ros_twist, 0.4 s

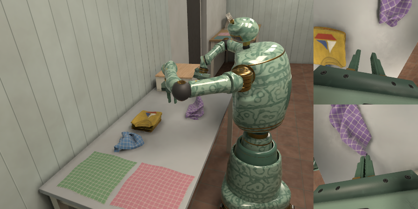R 425 -136 894, 16 34 -93, 99 -8 14, 2. L 486 203 948, 0 -5 -100, -100 3 0, 28. Base. Camera -48 1390 1558, 43 -79 -43, -90 -44 -9

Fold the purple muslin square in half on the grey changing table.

right_twist: {linear: {x: 0.014, y: -0.086, z: -0.078}, angular: {x: 0.11, y: 0.15, z: 0.07}}
right_gripper: {position: 0.004}
left_twist: {linear: {x: 0.005, y: -0.033, z: -0.011}, angular: {x: 0.04, y: 0.01, z: 0.00}}
left_gripper: {position: 0.028}
cmd_vel: {linear: {x: 0.000, y: 0.000}, angular: {z: 0.000}}
